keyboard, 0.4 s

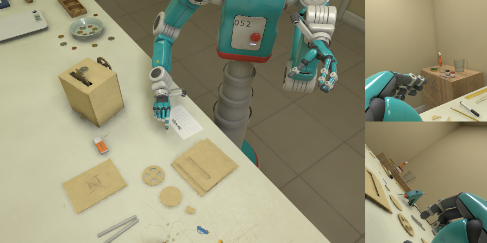R -49 694 560, 6 71 -70, 6 -71 -71, 18, tips 10 11 82, 10 50 83, 4 29 49, -6 26 43, -14 26 39. L 241 406 444, -59 53 -60, -46 38 80, 63, tips 10 8 81, 14 -69 82, 3 -70 83, -8 -70 80, -19 -69 68. Camera 738, 0 77 64, 100 0 0

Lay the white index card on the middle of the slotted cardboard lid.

R> z14 thumb 0 -11 2 index 3 13 1 middle -1 7 23
